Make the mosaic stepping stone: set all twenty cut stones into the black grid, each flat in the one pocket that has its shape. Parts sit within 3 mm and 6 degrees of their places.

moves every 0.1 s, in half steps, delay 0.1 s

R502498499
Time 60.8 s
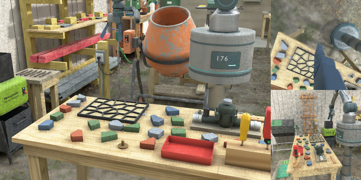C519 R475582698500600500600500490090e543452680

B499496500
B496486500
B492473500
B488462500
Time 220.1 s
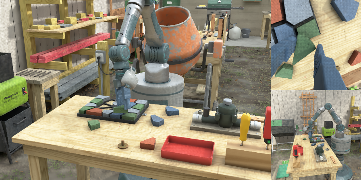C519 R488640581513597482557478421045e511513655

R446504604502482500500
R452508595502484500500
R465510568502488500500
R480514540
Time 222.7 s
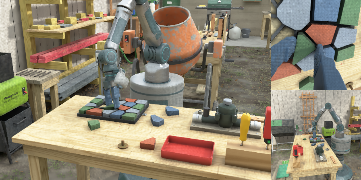C519 R475650605515598485568478430045e502512663

R501506502
R501508502
R501506502
R501496502
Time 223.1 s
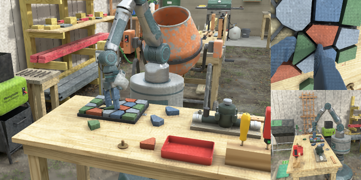C519 R475651605515598484568478430045e501513662

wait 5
R502498500500500500510
R502498500500500500505
hold
hold
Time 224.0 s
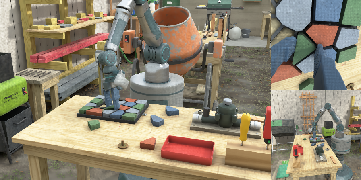C519 R475651605515598485568478430045e501513662

hold
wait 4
R503496503
hold
hold
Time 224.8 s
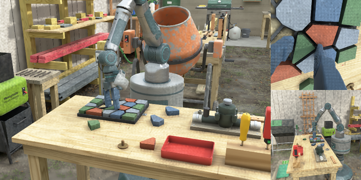C519 R475651605515598485568478430050e501513662

R501498502
hold
R501488502
R502474500
R511462497500496500500
R527458490500488500516
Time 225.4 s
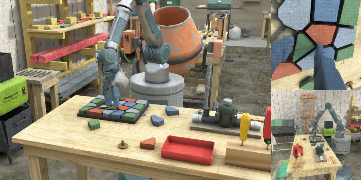C519 R475648605515598485568478430050e502512663

R557470477500476500500
R585486463500464500500
R601498457500456500500
R606500456500454500500
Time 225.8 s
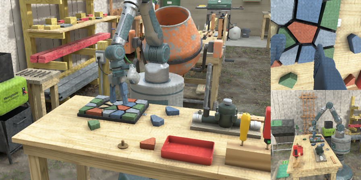C519 R486643600517598487579479442066e508510663

R605500458500454500500
R603500457500454500500
R603500457500454500500
R603500457498454500500
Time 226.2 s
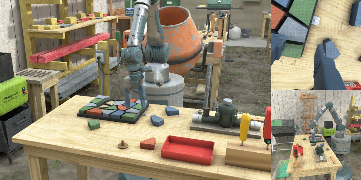C519 R510644589519598495595480476066e517511656

R597502458498456500500
R590502460500458498500
R569506470500468498500
R544506482499480498500
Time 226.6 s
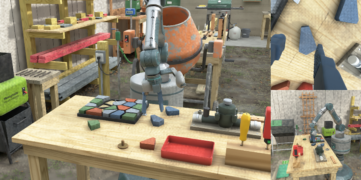C519 R528644581519598501598481503066e525515649

R520502495499490498500
hold
hold
hold
